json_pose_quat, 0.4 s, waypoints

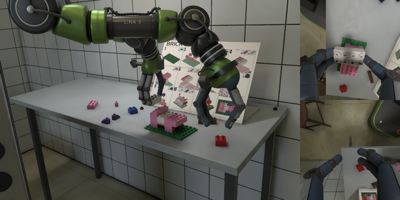R 397 -406 873, 0 -1 -100, -49 87 -1, 33, tips 0 -26 146, 12 24 147, -12 24 147. L 384 -85 852, -2 1 -100, 88 48 -1, 57, tips 0 35 145, 12 -39 147, -12 -39 146. Base. Camera -20 -894 1138, 41 86 -31, 89 -45 -6
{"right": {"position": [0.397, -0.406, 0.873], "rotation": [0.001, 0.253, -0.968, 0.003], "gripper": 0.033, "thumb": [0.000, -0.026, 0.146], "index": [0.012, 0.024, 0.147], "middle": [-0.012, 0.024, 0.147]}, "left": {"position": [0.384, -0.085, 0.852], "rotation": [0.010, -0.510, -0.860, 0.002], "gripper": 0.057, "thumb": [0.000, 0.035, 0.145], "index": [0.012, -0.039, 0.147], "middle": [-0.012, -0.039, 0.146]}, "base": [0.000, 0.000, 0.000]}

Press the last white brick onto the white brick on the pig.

{"right": {"middle": [-0.012, 0.025, 0.147]}, "left": {"position": [0.405, -0.146, 0.843], "rotation": [0.007, -0.580, -0.815, 0.003], "gripper": 0.043, "thumb": [0.000, 0.010, 0.138], "index": [0.012, -0.017, 0.143], "middle": [-0.012, -0.017, 0.142]}}
